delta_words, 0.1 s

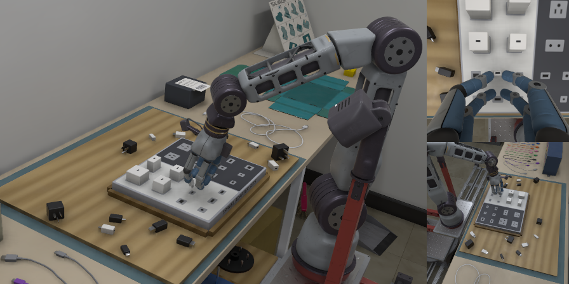R 40 696 1168, -18 98 11, 46 -2 89, 13, tips 18 -14 147, 18 15 146, -18 11 146, -18 -11 146. Base. Camera 789, 5 45 89, 99 -11 0

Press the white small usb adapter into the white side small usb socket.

R right 2 down 5 cw 1 tipleft 1 close 13t500504499i500494498m500497499r500503499 B500500500
